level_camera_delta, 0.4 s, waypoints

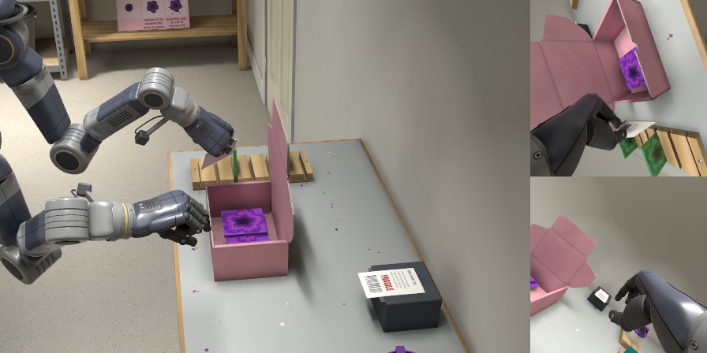R -118 788 1091, 57 79 24, 73 -62 30, 9, tips 15 29 124, 15 63 125, 6 44 75, -10 40 66, -22 39 60. L -103 877 1537, 25 67 70, -72 -35 60, 0, tips 15 -37 124, 17 -49 125, 6 -44 63, -10 -41 57, -21 -41 51. Base. Camera 1041, 0 53 85, 100 0 0

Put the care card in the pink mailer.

R500500500500500500501t500499500i500501500m500500500r500500500l500500500 L530500440518542524500t502487495i501507497m500499500r499499500l500500500 B500500500
